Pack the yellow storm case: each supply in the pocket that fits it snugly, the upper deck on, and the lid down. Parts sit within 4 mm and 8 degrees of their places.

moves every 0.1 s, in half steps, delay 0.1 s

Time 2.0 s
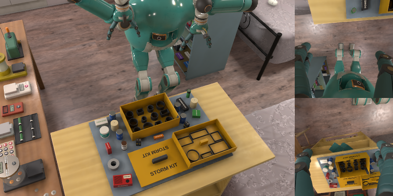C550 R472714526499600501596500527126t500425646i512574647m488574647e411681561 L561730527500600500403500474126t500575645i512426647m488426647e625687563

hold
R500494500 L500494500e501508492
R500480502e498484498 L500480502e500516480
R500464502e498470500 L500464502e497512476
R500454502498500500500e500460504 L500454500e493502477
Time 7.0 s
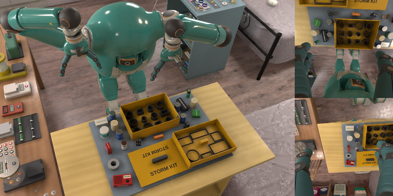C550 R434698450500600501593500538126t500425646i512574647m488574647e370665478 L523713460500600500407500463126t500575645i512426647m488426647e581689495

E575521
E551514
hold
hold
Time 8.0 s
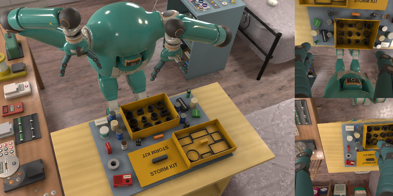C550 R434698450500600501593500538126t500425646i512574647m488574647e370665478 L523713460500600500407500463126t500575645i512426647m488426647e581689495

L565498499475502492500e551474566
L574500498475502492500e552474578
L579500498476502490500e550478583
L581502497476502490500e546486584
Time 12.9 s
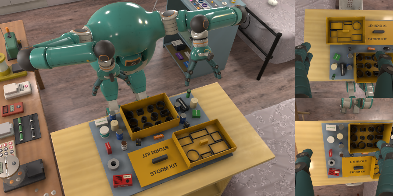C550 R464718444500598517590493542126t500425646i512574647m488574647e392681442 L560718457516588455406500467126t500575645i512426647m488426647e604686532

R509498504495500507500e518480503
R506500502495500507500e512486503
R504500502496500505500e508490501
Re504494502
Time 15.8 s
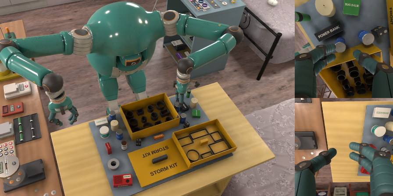C550 R417745419501600499590499543023t500478644i512518645m488518645e358692465 L542773473500600500500500400034t500527646i512476647m488475647e602705516

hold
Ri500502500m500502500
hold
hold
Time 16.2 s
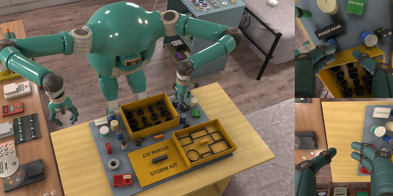C550 R417745419501600499590499543029t500476646i512523647m488523647e358692465 L542774473499600501503501400034t500526646i512475647m488475647e602706516

L496496520500510500500
L491496537500518500500
L491508537498522499500
L492522529498522499500
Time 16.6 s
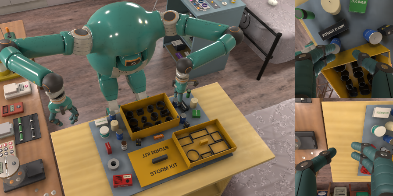C550 R417745418501600499590499543029t500476646i512523646m488523646e358692465 L541773477499600501496501400034t500526646i512475647m488475647e603706518

L496518516500514500500
L498506504
hold
L500500500
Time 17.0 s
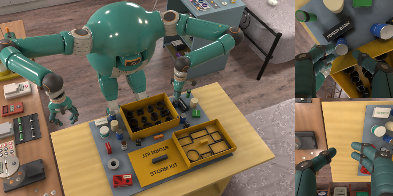C550 R417745419501600499590499543029t500476646i512523646m488523646e358692465 L540776481500600500485500401034t500526646i512475647m488475647e604707519

L500502500
L499516502
L498530504501498503500
L498536504
L502536501500500500500e498512495
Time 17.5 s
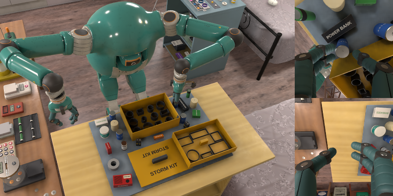C550 R417745419501600499590499543029t500476646i512523646m488523646e358692465 L539781481498600501486500401034t500526646i512475647m488475647e604709519

L500530500
L500520500
L500512500
hold
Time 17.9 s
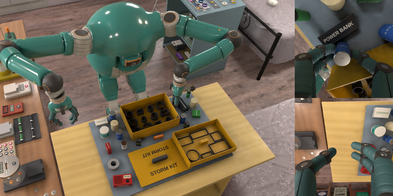C550 R417745419501600499590499543029t500476646i512523646m488523646e358693465 L540787482499600501486501401034t500526646i512475647m488475647e604712518

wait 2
Lt500494500i500505500m500505500
hold
Lt500494500i500505500m500505500
Lt500494500i500505500m500501500
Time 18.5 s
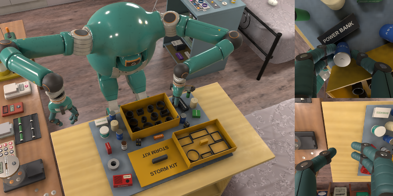C550 R417745419501600499591499543029t500476646i512523646m488523646e358693465 L539787482499600501486500401025t500521646i512479647m488478647e604712518

Lt500499500i500505500
Lt500496498i500503499m500504499
Lt500490496i500507497m500509497
Lt500487495i500508497m500511497
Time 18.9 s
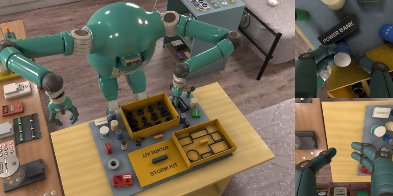C550 R417745419501600499590499543029t500476646i512523646m488523646e358693465 L539787481499600501486500401023t500520646i512480647m488479647e604712518

hold
Li500508497
L500488500
L500470500
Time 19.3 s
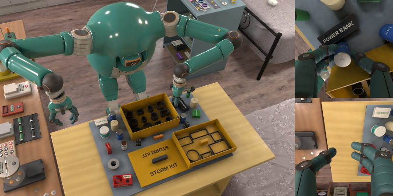C550 R417745418501600499590499543029t500476646i512523646m488523646e358693465 L539787482499600501486501401022t500519645i512481646m488480647e604712518

L500448500500496500500
L499424497500488500500
L490414492500484500500t500486495i500509497m500511496
L477420482500482500500t500484494i500511497m500512496
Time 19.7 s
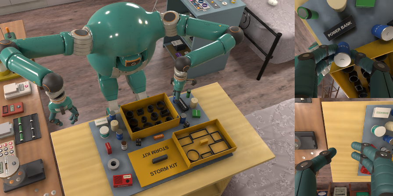C550 R417745419501600499590499543029t500476646i512523646m488523646e358693465 L539774481499600500492500400022t500519645i512481646m488480647e604707519

L459440468500482500500i500512496m500513495e468470452
L443466455500482500500e453484429
L432494450500482500500e448498422
L430516450500482500500m500513496e444508421
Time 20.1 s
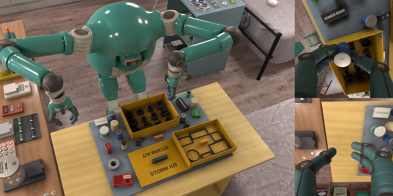C550 R417745418501600499591499543029t500476646i512523646m488523646e358692465 L527763472499600500507500400021t500519645i512481646m488480646e595701506

L434532451500482500500
L437540453500482500500
L450544464500488500500
L467540476
